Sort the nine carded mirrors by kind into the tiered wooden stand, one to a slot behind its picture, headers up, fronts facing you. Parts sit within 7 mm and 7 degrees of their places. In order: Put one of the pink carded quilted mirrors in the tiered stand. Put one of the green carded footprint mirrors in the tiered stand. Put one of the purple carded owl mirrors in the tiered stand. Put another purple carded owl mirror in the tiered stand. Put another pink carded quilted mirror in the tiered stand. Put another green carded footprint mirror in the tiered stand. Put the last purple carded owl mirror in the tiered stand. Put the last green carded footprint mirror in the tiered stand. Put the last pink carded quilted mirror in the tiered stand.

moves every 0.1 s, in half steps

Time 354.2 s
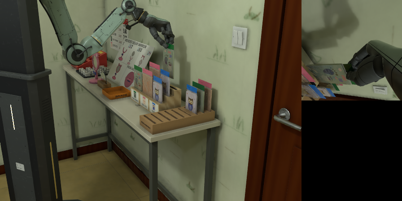C519 R519579667540578453582491556000t520550648i530564650m509564649r487551568e412584640

R436498611506496502500
R432502607506496502500
R432506601506498504500
R430514587
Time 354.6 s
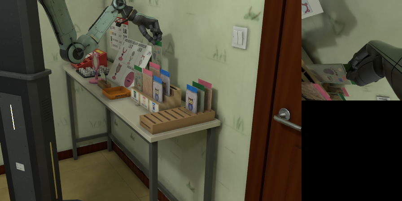C519 R504579691541580457581490558000t520550648i530564650m509564649r487551568e408583646

R431524569502502504500
R441542539496506504500
R454554515492508502500
R474552502494508498500
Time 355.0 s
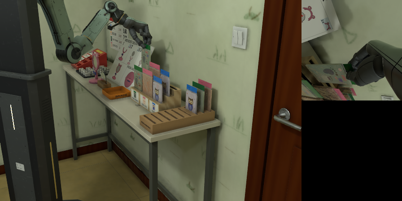C519 R491587701538580453583493555000t520550648i530564650m509564649r487551568e403584647

R490542498498504496500t503528487r500501499
R498522500
R500508500500500500500
hold
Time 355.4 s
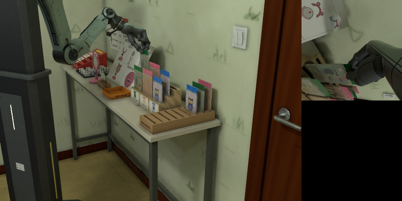C519 R490593700538579451584492553000t520550648i530564650m509564649r487552567e400585645

hold
Rr499498503
hold
Rr500498503
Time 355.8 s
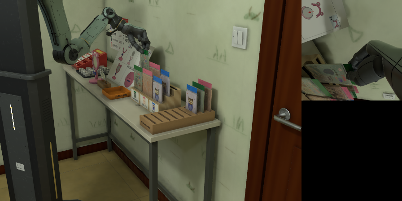C519 R490593700538579451584492553000t520550648i530564650m509564649r486550569e400585645

Rr501497502
Rr501497502
Rr500497502
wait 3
R502504494498500500500
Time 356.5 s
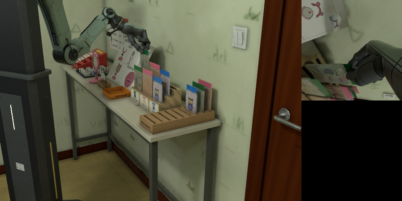C519 R490593700538579451584492553000t520550648i530564650m509564649r486546573e400585645

R502510490
R502510492498500500500
R502506496
R500504498
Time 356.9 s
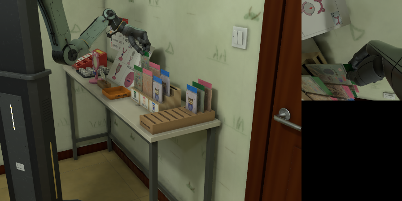C519 R490595699538578450584493553000t520550648i530564650m509564649r486546573e400585644

R500504500
R500504500
R500506500
R500510500
